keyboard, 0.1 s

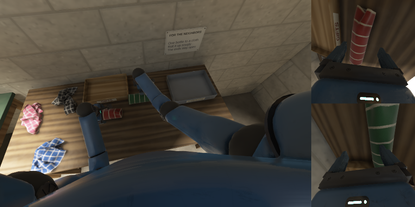R -114 770 563, -5 96 27, 18 27 -95, 93. L -348 740 322, -6 95 30, 18 31 -93, 93. Base. Camera 865, 0 88 48, 100 0 0

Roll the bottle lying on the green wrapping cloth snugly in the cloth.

R> a1 w3
